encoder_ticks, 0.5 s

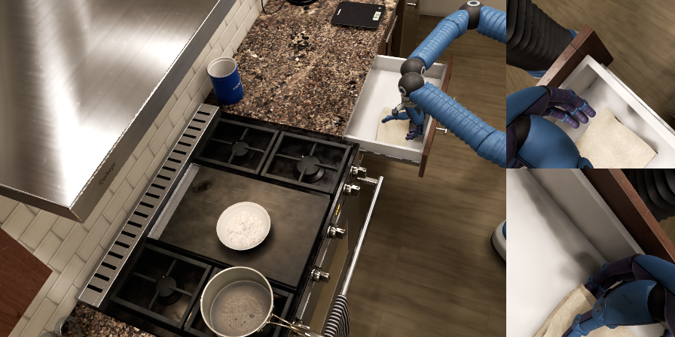R joints 53 80 -36 115 96 -98 -104, 580 -550 805, 37 -27 -89, -63 63 -45, 49, tips 15 9 144, 23 74 142, 6 74 142, -11 74 137. L joints 106 -20 -89 59 -82 94 33, 684 -449 866, 35 -41 -84, 60 -59 54, 99, tips 15 16 141, 23 -98 142, 6 -99 142, -11 -100 137. Torso joints 208. Camera 1418 565 2310, -9 -61 -79, -92 36 -17
2648,2955,1635,3362,3141,932,865,49,15,9,144,23,74,142,6,74,142,-11,74,137,3251,1824,1041,2717,1118,3123,2419,99,15,16,141,23,-98,142,6,-99,142,-11,-100,137,208

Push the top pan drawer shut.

2652,2952,1637,3356,3149,924,864,61,15,3,143,23,80,142,6,80,142,-11,81,137,3251,1824,1041,2717,1118,3123,2419,99,15,15,141,23,-98,142,6,-99,142,-11,-100,137,208
